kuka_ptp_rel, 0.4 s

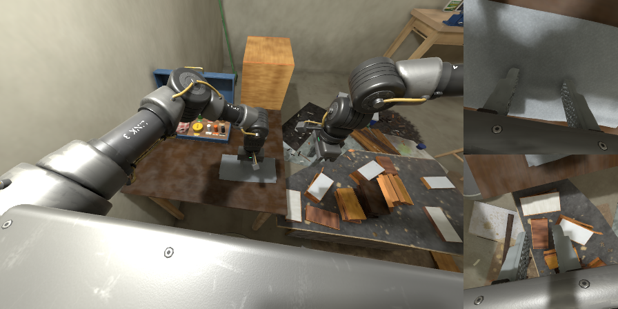R joints 108 34 -114 121 -71 6 -95, 452 -232 212, 0 0 -100, 100 1 0, 29. L joints 86 -10 -124 73 -57 6 -3, 503 -18 29, 0 1 -100, -2 100 1, 53. Torso joints 795. Head 8 56. Camera 121 10 678, 55 8 -83, 14 -99 0

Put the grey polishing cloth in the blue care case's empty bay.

R: PTP_REL {A1 -0.03, A2 -0.08, A3 -0.01, A4 -0.15, A5 0.00, A6 0.05, A7 -0.07}
L: PTP_REL {A1 -1.71, A2 -0.52, A3 -0.89, A4 -2.07, A5 0.81, A6 -0.28, A7 -1.03}
